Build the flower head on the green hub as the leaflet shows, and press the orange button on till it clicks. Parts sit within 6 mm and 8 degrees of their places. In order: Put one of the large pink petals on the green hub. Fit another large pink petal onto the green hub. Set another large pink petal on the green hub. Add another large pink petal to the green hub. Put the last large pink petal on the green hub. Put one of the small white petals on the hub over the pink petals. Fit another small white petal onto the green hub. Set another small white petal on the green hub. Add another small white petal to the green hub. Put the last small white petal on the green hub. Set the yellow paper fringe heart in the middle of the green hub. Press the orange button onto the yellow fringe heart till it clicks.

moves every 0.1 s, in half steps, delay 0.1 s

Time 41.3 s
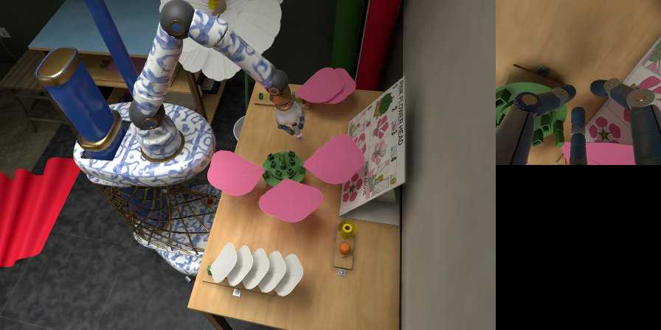C555 R517755468531595504593470479025t500488647i521512647m478512647e441638468

R494514607511500481500
R497516607511500496500
R498518608511498509500
R502520606508498525500
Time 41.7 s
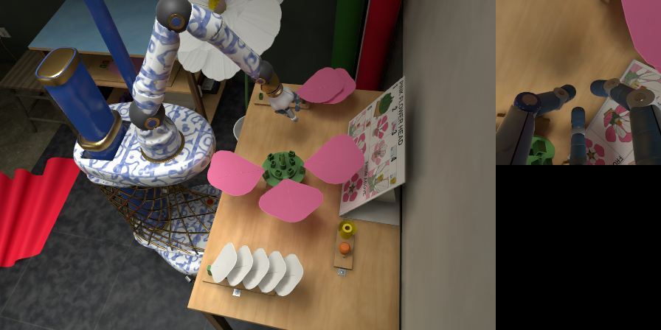C555 R516759491536593511592467477025t500488647i521512647m478512647e441640476

R504520605503498539500
R505520600497498550500
R503520593493498555500
R503526593490498552500e564600564
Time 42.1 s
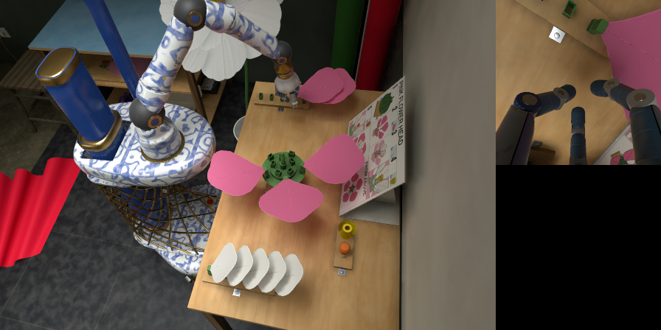C555 R516763513502599510597501478025t500488647i521512647m478512647e451653491

R501530592491498545500e560608556
R500530575495498527500e543588539
R500530550500500513500
R504528527500500506500
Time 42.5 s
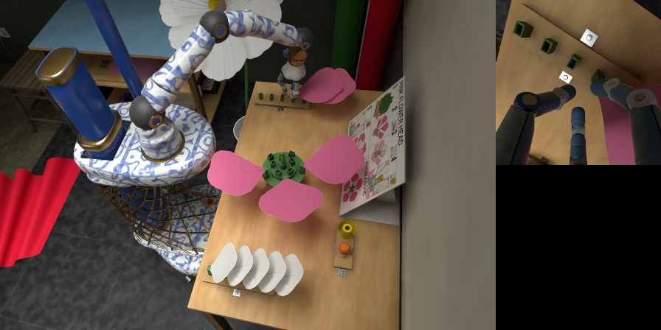C555 R515769529478598505595522478025t500488647i521512647m478512647e460672501

R511530509
R516528500
R515524497
R510514498
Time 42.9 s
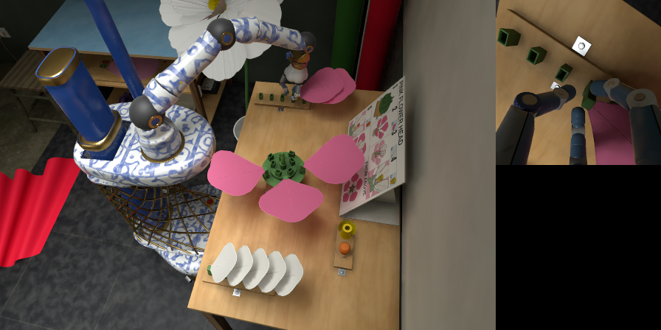C555 R518775530477597505595523478025t500488647i521512647m478512647e464679501

hold
hold
hold
Ri495497501m506497500
Rm506497501
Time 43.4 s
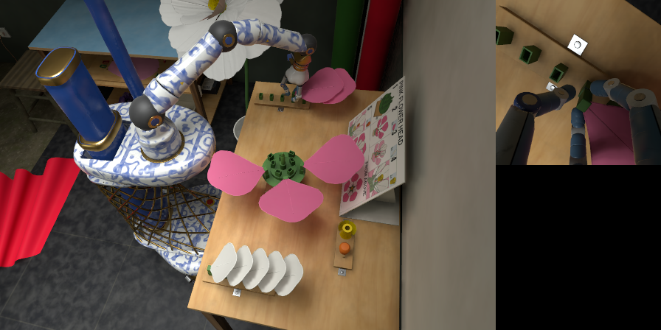C555 R518776530478597505595523478025t500488647i521512647m478512647e464680501

Ri495497501
Ri493496499m507496499
hold
hold
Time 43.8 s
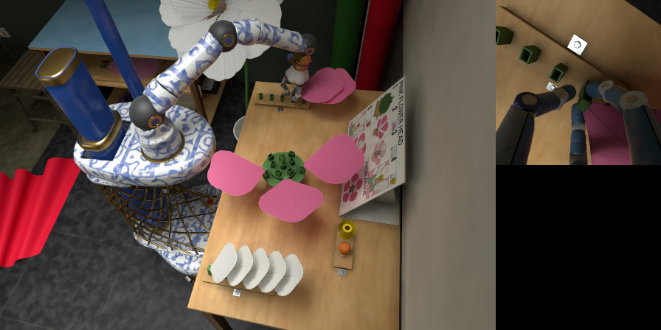C555 R518776530478597505595523478015t500488647i515509648m485508648e464680501

Ri493496498m505497498
Ri491495497m508497497
Ri489495496m510496496
Ri488496494m512496494
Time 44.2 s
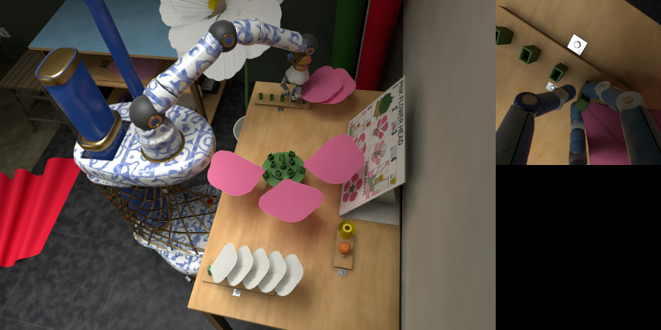C555 R518776530478597505595523478013t500488647i514507648m486507648e464680501

Ri488497495m513497494
Ri488499495m514498494
R500496500
R500484500
R503468500
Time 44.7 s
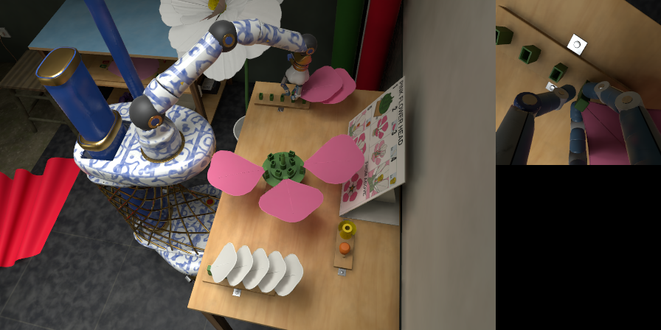C555 R518776530478597505595523478012t500488647i514507648m487507647e464679501

R501458498
R500456497
R499464489
R498472475500498500500
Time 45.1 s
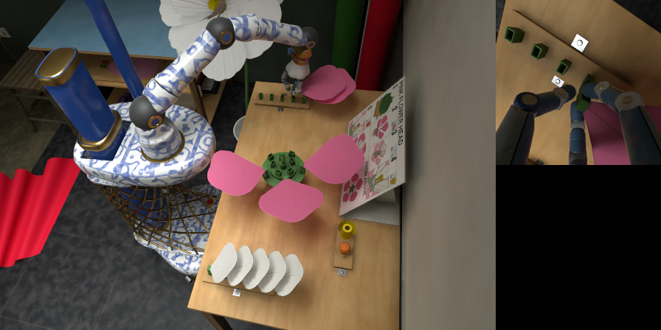C555 R519767530478597505595523478012t500488647i514507648m487507647e462674499

R496476452501490498500
R495476431503482497500
R492478413501468496500
R490478403502456494500
